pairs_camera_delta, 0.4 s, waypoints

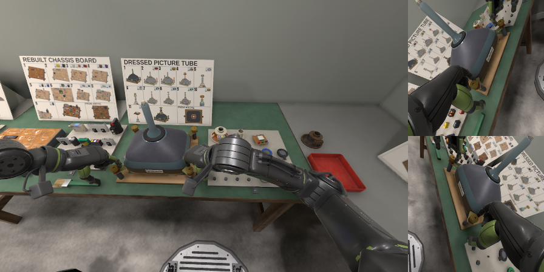R -26 120 497, -1 67 74, -68 -55 48, 35, tips 15 16 124, 14 88 125, 7 44 74, -10 40 66, -22 39 60. L -316 123 495, -1 66 75, -67 56 -50, 36, tips 15 -15 124, 14 -89 126, 7 -43 74, -10 -40 66, -22 -39 59. Base. Head 2 47. Camera 524, 0 -68 -73

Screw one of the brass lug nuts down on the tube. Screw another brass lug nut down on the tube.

R: position x=+9 y=+23 z=-20 rotation rx=+0.0 ry=+0.4 rz=-0.3 grip=-9 thumb thumb_x=+0 thumb_y=+0 thumb_z=+0 index index_x=+1 index_y=-17 index_z=-1 middle middle_x=+0 middle_y=+0 middle_z=+0 ring ring_x=+0 ring_y=+0 ring_z=+0 little little_x=+0 little_y=+0 little_z=+0 | L: position x=-27 y=+9 z=-8 rotation rx=-0.3 ry=-0.2 rz=+0.1 grip=-10 thumb thumb_x=+0 thumb_y=+1 thumb_z=+0 index index_x=+2 index_y=+21 index_z=-2 middle middle_x=+0 middle_y=+0 middle_z=+0 ring ring_x=+0 ring_y=+0 ring_z=+0 little little_x=+1 little_y=+0 little_z=+0 | base forward=+0 left=+0 turn_left=+0.1
